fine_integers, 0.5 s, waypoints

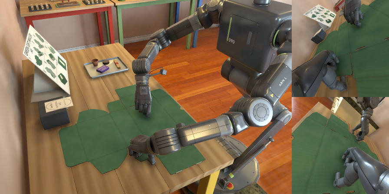R 496 -73 779, 0 0 -100, 36 93 0, 30, tips 16 16 107, 16 77 107, 6 44 75, -10 40 66, -21 39 60. L 624 151 779, 3 -8 -100, -33 94 -9, 30, tips 16 -16 107, 16 -77 108, 6 -43 74, -10 -40 66, -21 -39 60. Base. Camera 855 657 1463, -35 -73 -59, -90 44 -1
49588,-7337,77932,5707,30869,-5,2968,1584,1582,10684,1597,7739,10740,603,4360,7461,-957,4028,6560,-2115,3928,5988,62380,15063,77907,-5243,30790,-1342,2974,1583,-1572,10710,1617,-7744,10761,621,-4348,7437,-978,-4018,6648,-2143,-3866,5961,0,0,0

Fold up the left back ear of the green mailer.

49568,-7509,77041,5670,30909,-28,3190,1421,1422,10684,1500,7930,10827,603,4282,7413,-960,4031,6555,-2088,3848,5952,62400,13876,81048,-5249,30791,-1340,2864,1648,-1678,10657,1651,-7751,10720,621,-4344,7372,-983,-4025,6661,-2119,-3858,5954,7,-16,0
